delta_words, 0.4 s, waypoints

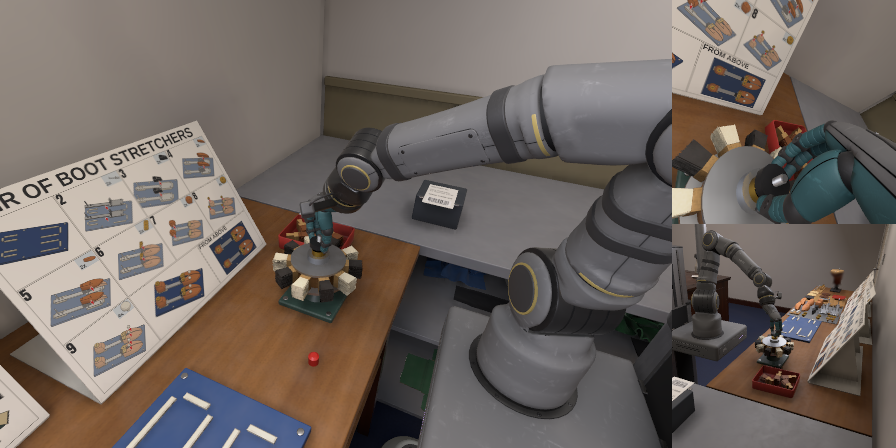R -8 356 515, -1 100 -1, -41 1 91, 26, tips 13 20 105, 20 59 105, 5 58 105. Base. Camera 486, 3 53 85, 100 -6 0

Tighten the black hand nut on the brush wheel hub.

R down 1 cw 53 close 15t502518495i500493499m500493498 B500500500
